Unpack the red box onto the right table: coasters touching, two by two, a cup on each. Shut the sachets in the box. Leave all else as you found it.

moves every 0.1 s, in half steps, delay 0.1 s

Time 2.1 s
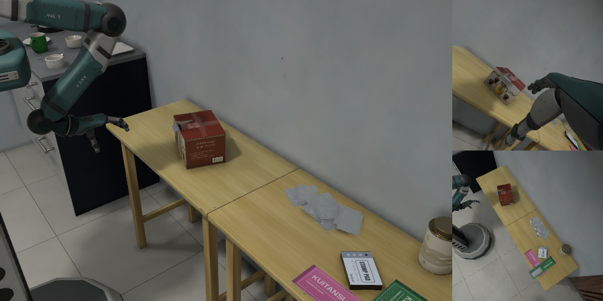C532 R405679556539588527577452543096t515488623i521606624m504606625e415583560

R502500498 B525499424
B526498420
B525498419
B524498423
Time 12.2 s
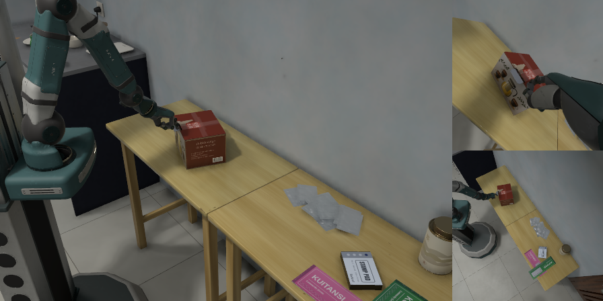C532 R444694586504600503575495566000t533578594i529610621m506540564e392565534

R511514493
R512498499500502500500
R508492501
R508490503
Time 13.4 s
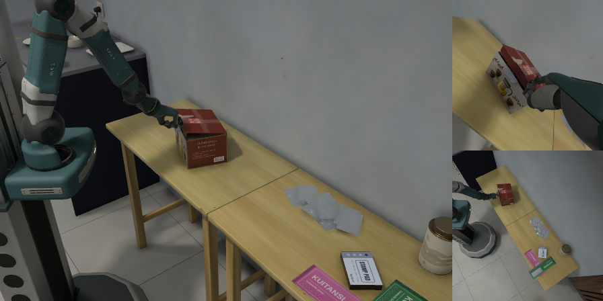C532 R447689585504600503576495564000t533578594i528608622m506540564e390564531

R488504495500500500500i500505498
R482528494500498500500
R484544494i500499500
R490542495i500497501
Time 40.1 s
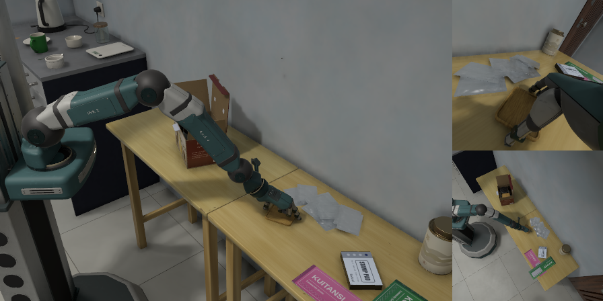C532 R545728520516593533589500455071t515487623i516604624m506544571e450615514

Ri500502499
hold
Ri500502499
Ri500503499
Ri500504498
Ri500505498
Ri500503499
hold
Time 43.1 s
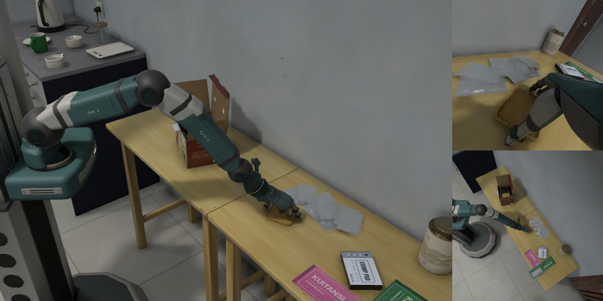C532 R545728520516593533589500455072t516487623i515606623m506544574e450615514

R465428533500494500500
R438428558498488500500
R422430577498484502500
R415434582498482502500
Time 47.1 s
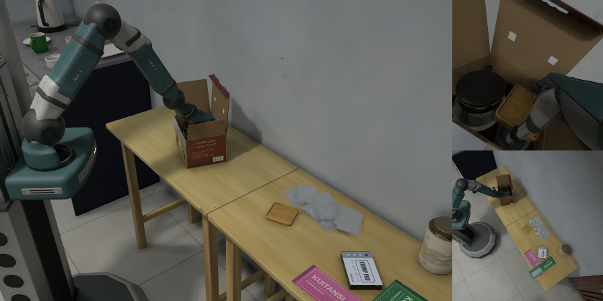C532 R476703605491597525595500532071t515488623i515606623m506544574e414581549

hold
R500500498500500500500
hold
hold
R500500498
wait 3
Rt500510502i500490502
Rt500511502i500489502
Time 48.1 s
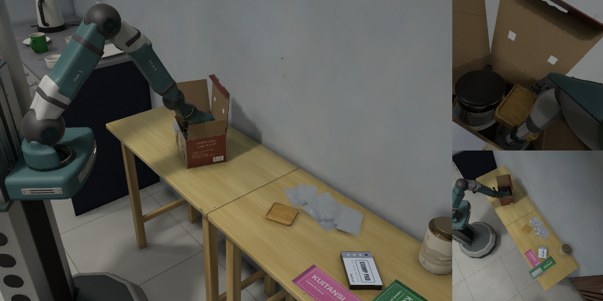C532 R476703605492597525595500532071t515488623i515606623m506544574e414581549

Ri500491501
Rt500502500i500498500
Rt500506501i500493501m500500499
Rt500511501i500488502m501500497
Rt500515502i500485502
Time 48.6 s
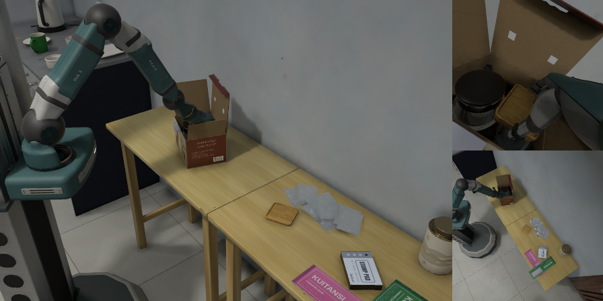C532 R476703605492597525595500532060t516496624i515598625m506544574e414581549

Rm500500497
Rt500516501i500485501m500500497
Rm500500497
Rm500500497
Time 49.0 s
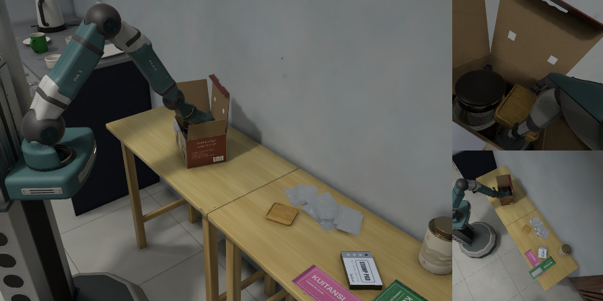C532 R476703605492597525595500532058t515497624i515596625m506544570e414581549

R500494500
R500474500i501485502m500500497
R498452498
R492428495m500500497
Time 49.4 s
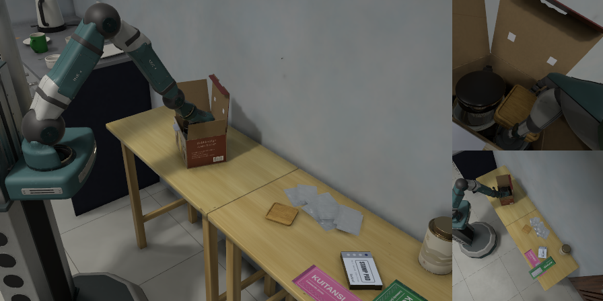C532 R476701605492597525595500532058t515497624i515596625m506544567e413580548

R485412490
R478402484
R475404469500502500500m500501499
R492428437500510500500
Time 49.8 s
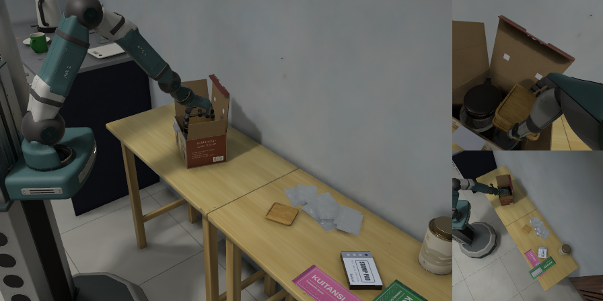C532 R473684603492596525595500532058t515497624i515597625m506544564e403571540

R514458405500518500500
R534484387500524502500
R544502382500528502500
R554518385500528500500
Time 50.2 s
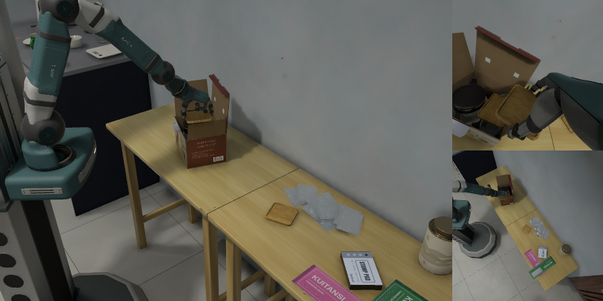C532 R475673586495596526598500521058t515497624i515597625m506545563e394565529

R562530388498528500500
R571542395498528500500
R577550399500526500500
R578554405498524500500
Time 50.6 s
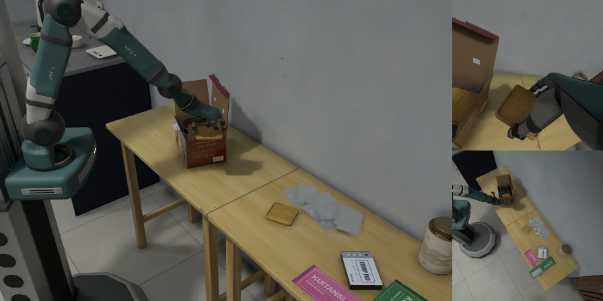C532 R486679564500596527600500501058t515497624i515597625m506545563e400566525

R578556407498522500500
R576556409500522500500
R572554409500520498500
R565552412500518498500
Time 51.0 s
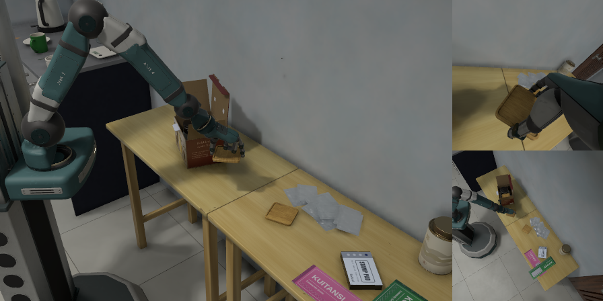C532 R502690546503596526599501485058t515497624i515597625m506545563e415573523

R563550412500518498500
R559548413500518500500
R557546415500516500500
R553546417498514498500
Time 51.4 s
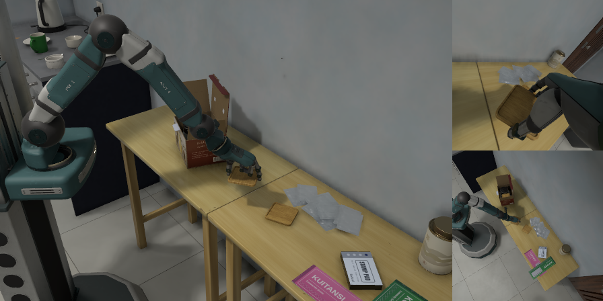C532 R515699529507596526596501472058t515497624i515597625m506545563e427582518

R550544419498514498500
R548542420500514498500
R546542420500514500500
R546542420500514500500
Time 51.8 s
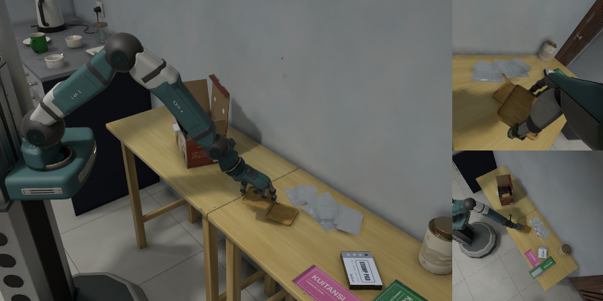C532 R526708513510596524593500462058t515497624i515597625m506545563e436591511

R544540426500512498500
R527524452
R510508479
hold
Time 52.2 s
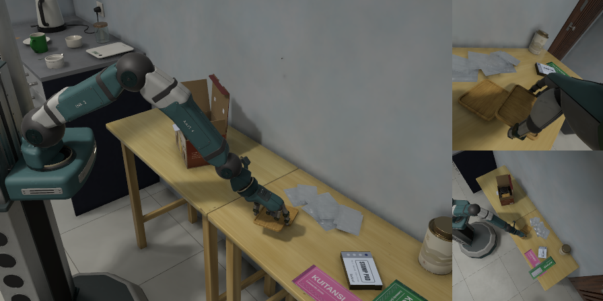C532 R534716500511596524589501455058t515497624i515597625m506545563e442601505

R500500498500500500500
hold
hold
hold
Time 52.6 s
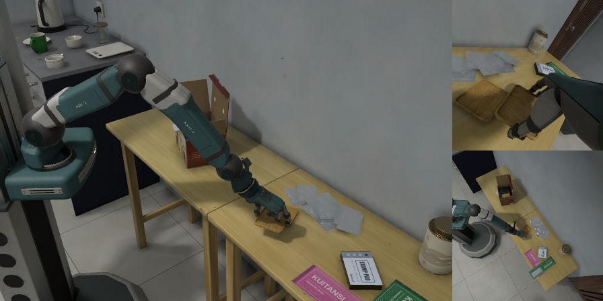C532 R535716499512597523589500455058t515497624i515597625m506545563e442601505

hold
R498520498
R498540498
R498552498
R500546498
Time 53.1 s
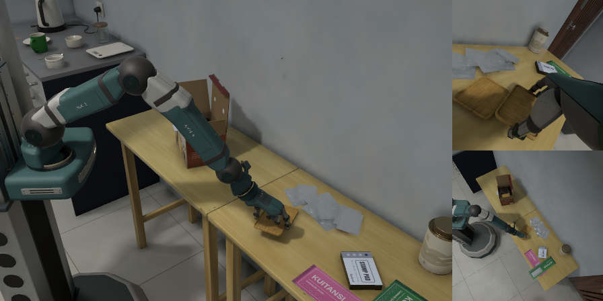C532 R534720499511597523589500455058t515497624i515597625m506545563e444604504

R500534500
R502520504
R503508506
R503502506
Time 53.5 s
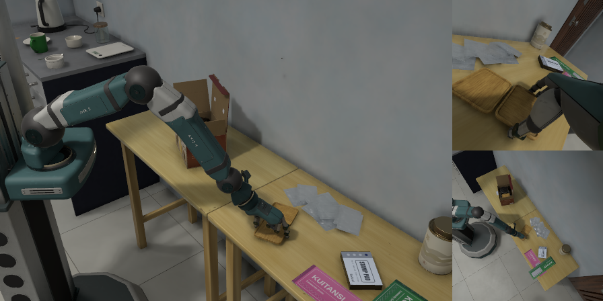C532 R535728499512597523589500455058t515497624i515597625m506545563e447609504

R502502504
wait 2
R500502502t501508501i500492501
Rt500499500i500499500
Rt500498500i500502500
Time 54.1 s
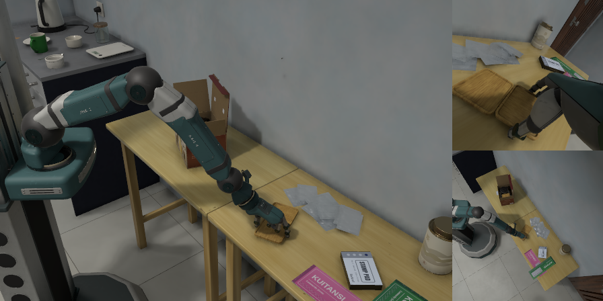C532 R535728500512596524589500455059t515497624i515597625m506545563e447609504

Rt500496500i500504500
R500502500t500492499i500508499m500499503
Rt500491498i500508498m500499506
Rt500494499i501506498m500500506
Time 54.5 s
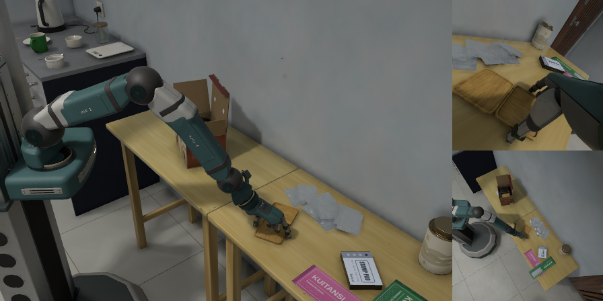C532 R535728500512596524589500455070t515489623i515604624m506544565e447609505

Rt500499500m500500506
Ri501500500m500500505
Ri500499501m500499504
R500484500
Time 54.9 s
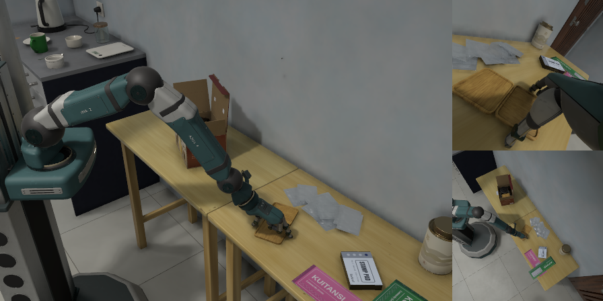C532 R535728500512596524589500455073t515487623i516606624m506544572e447609505

R500456502
R486436523500498500500m500500501
R466430555500492500500
R450434581500486500500
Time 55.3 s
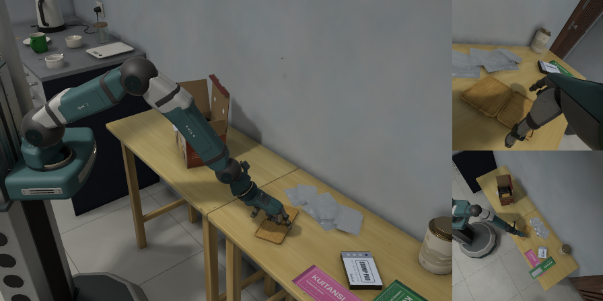C532 R533719503512596524590500456072t515487623i516606624m506543574e444603506

R442438595500484500500
R440442600500482500500
R437442602500482500500
R435442602500480502500
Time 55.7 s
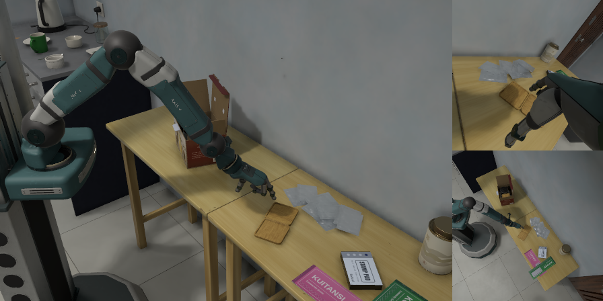C532 R521706522509596525594499467072t515487623i516606624m506543574e434589514

R433442602500480502500
R431440602500480502500
R430440599502480502500
R428440597500478500500
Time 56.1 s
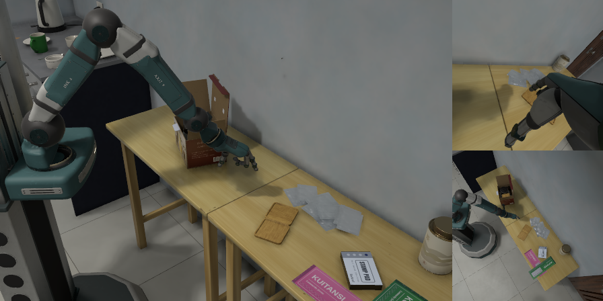C532 R507694542505596526598500481072t515487623i516606624m506543574e421577521

R426440595500478500500
R424440595500476502500
R426444599500476502500
R429452605502474502500
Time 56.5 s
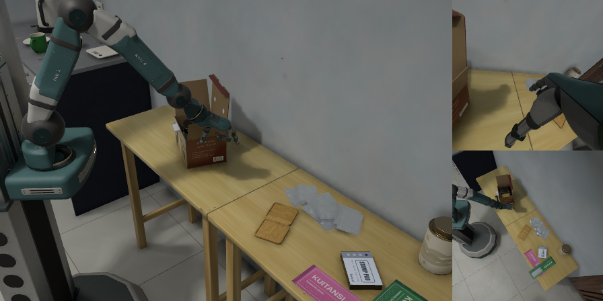C532 R492681560501596526600500497072t515487623i516606624m506543574e406568525

R434462612502472502500
R442472621500472500500
R449484628502470500500
R457504626502472500500
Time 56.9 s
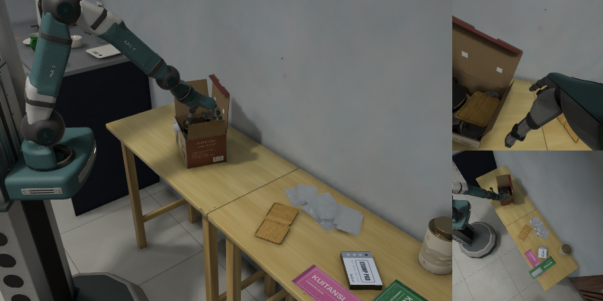C532 R479674582496596526599500516072t515487623i516606624m506543574e396565528

R466528617500476502500
R481556591500482502500
R496580556
R503574528
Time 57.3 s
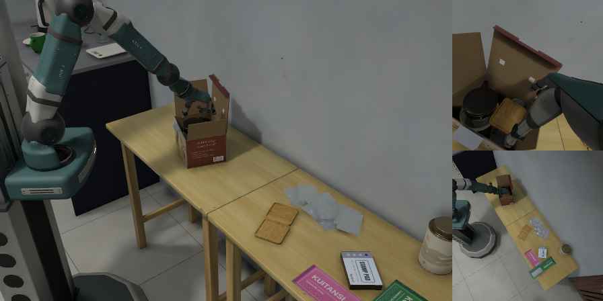C532 R473682602491597524595501531072t515487623i516606624m506543574e400569537

R503540512
R500510504502500498500
hold
hold
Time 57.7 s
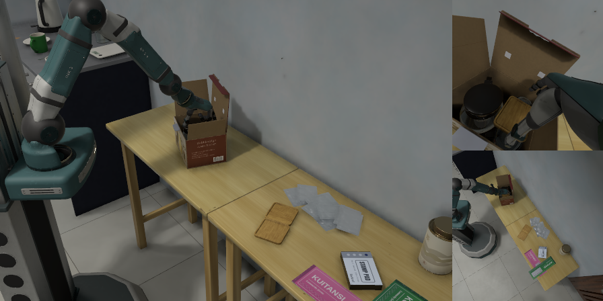C532 R474689605491596525595500531072t515487623i516606624m506543574e406573543

hold
hold
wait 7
R506524501498498500500
R512548501
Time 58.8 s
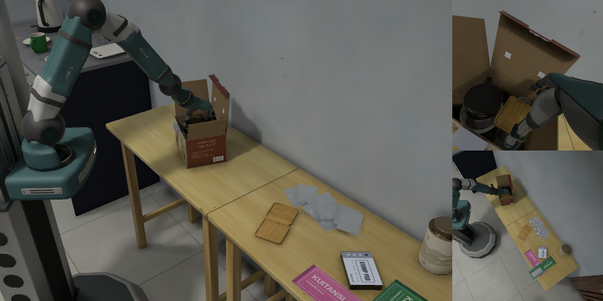C532 R474689605492596526595500531072t515487623i516606624m506543574e406573543

R512562501498498500500
R504560500
R500548498
R500534498
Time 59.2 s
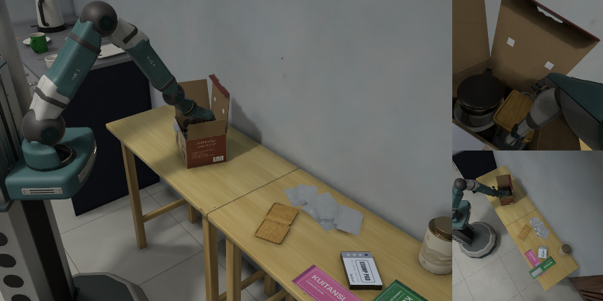C532 R476700605491597524595500533072t515487623i516606624m506543574e413579548

R500518498
hold
hold
hold
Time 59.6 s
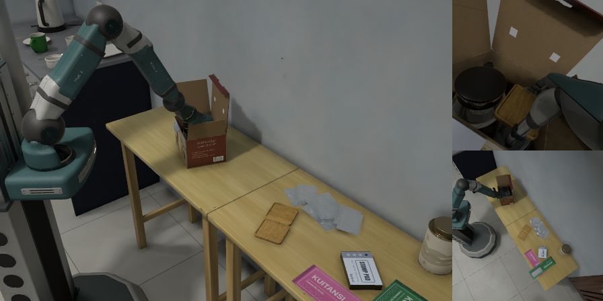C532 R476705605491597524595500533072t515487623i516606624m506543574e415582549

Rt500514502i499489502
hold
Rt500513501i500491501
Rt500500501i500497501
Rt500504503i500491502m500500498
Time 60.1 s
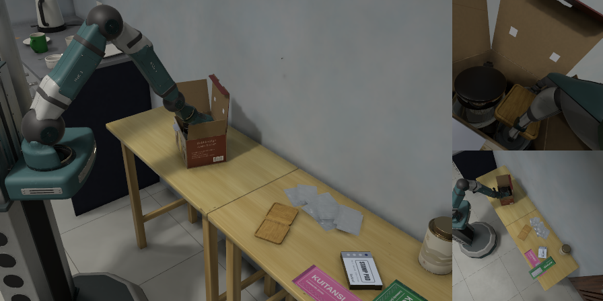C532 R476705605491597524595501533061t515495623i515599625m506543574e415582549

Rt500509504i500485503m500500497
Rt500512503i501485502m500500497
Rm500500497
Rt500513502m500500497
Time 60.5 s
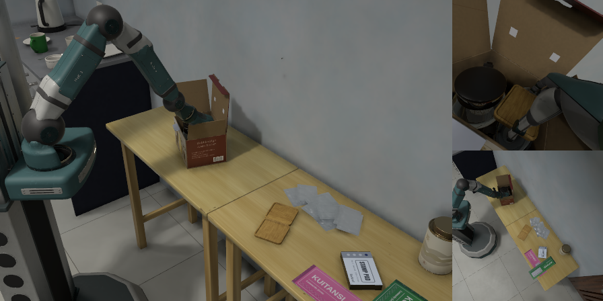C532 R476705605492597524595500533060t515494625i515596626m506543571e415582549

Rm500500497
Rm500500497
R500488502
R500464502m500500497
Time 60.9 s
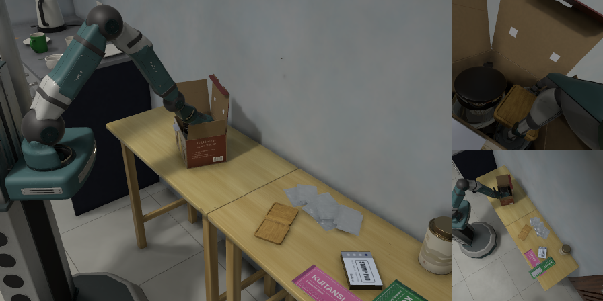C532 R476705605491597524595500533059t515495625i515596626m506543568e415582549

R496436500
R488412495m500500497
R481402488
R476396481
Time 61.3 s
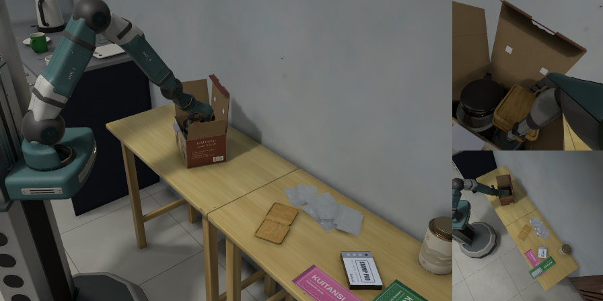C532 R474690604492597524595500533059t515495625i515595626m506543564e409575544

R482410456502508500500m500501499
R502436422504518500500
R523468392506528503500
R538494379506536503500
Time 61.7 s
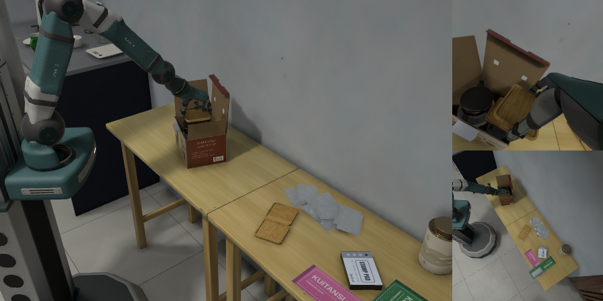C532 R473674592494596527597499524060t515495625i515595626m506544563e396566533

R550516380508538501500
R562536386508538499500
R571556397506536501500
R578572409506532501500
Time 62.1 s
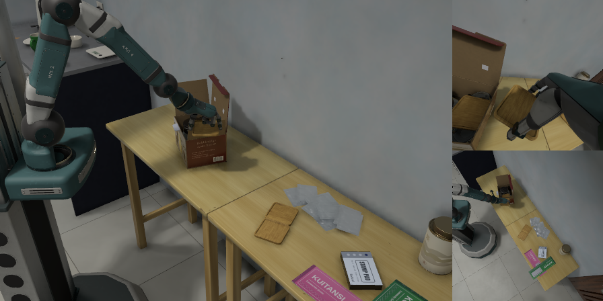C532 R483678570501594533600499498060t515495625i515595626m506544563e397565526

R581580418506530499500
R578580423506528497500
R572578425506526497500
R566574428506524497500
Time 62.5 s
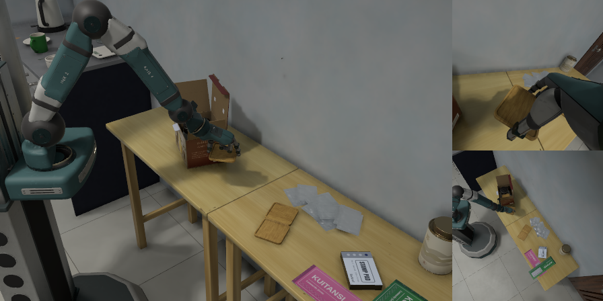C532 R499694555508593537598500478060t515495625i515595626m506544563e414573526

R563572430506524497500
R561568432506522497500
R559568434506520497500
R557566433506520499500
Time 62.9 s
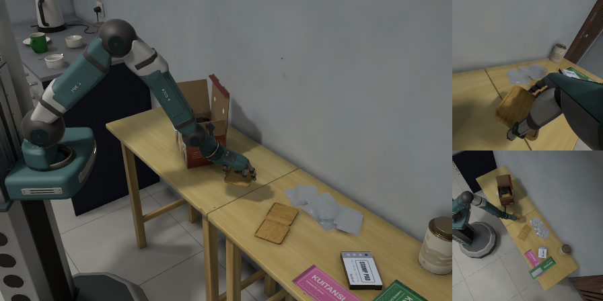C532 R512708542516590540593500463060t515495625i515595626m506544563e429584523

R544552446504516498500
R523528470
hold
hold
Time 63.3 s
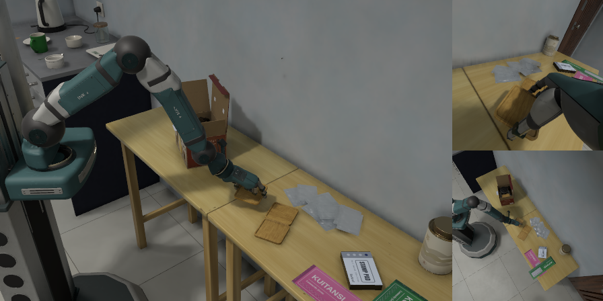C532 R520716534520589540589501455060t515495625i515595626m506544563e438594519

hold
R498522496
R497542494
R498548496
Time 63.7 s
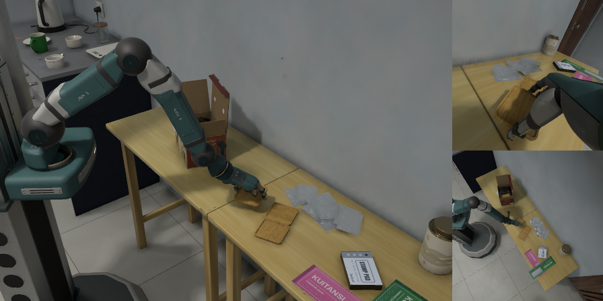C532 R519719533520589540589500455060t515495625i515595626m506544563e439595519

R498538498
R498530498
R498524498
R500514498
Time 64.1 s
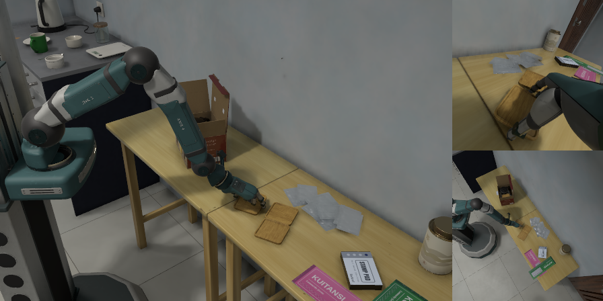C532 R519727532520589540589500454060t515495625i515595626m506544563e443601519

R500504500500500500500
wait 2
Rt501506501i500494501
Rt500501500i501500500
Rt500498500i500502500
Rt500497500i500504500
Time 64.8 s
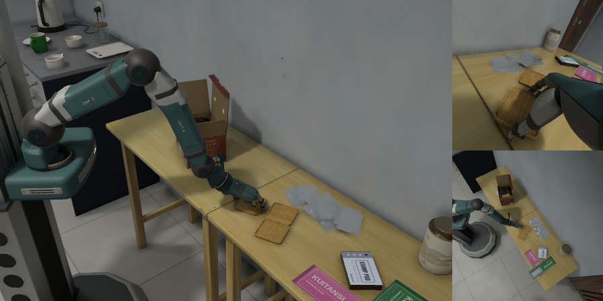C532 R519728532520589540589500455061t515494625i516596626m506544563e444603519

Rt500495499i500508498m500499503
Ri499508498m500500506
Ri499504498m500499507
R500500500m500500506
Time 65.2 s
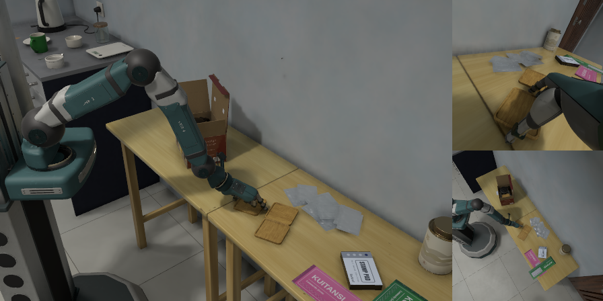C532 R519728532520589540589500454068t515489624i516603625m506544566e444603519

Rt500499500i500501500m500500505
hold
Rm500500502
hold
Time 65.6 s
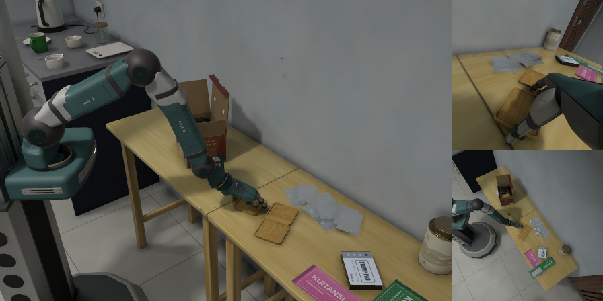C532 R519728532520589540589500454072t515488623i515606624m506544573e444603519

Rm500500501
hold
R500498500501500492500
R498492500500500480500
R498490498499498472500
